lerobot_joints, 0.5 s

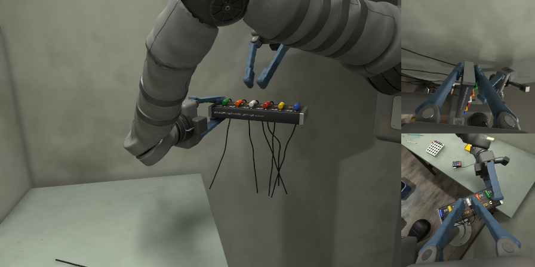R joints 157 -15 -130 102 33 37 -91, 326 271 309, -9 63 -77, 99 14 0, 18. L joints -32 115 -12 106 -118 -91 153, 414 304 241, 18 -98 5, -3 5 100, 24. Camera -161 899 417, 71 -65 -28, -69 -73 -5
{"right_j1.pos": 157.5, "right_j2.pos": -15.2, "right_j3.pos": -129.9, "right_j4.pos": 101.9, "right_j5.pos": 33.2, "right_j6.pos": 36.6, "right_j7.pos": -90.8, "right_grip.pos": 14, "left_j1.pos": -32.5, "left_j2.pos": 115.1, "left_j3.pos": -12.3, "left_j4.pos": 106.2, "left_j5.pos": -117.7, "left_j6.pos": -91.1, "left_j7.pos": 153.3, "left_grip.pos": 19}

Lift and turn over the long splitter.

{"right_j1.pos": 157.4, "right_j2.pos": -15.1, "right_j3.pos": -129.9, "right_j4.pos": 102.0, "right_j5.pos": 33.3, "right_j6.pos": 36.6, "right_j7.pos": -90.9, "right_grip.pos": 14, "left_j1.pos": -40.5, "left_j2.pos": 119.4, "left_j3.pos": -2.6, "left_j4.pos": 107.2, "left_j5.pos": -120.4, "left_j6.pos": -96.5, "left_j7.pos": 157.9, "left_grip.pos": 0}
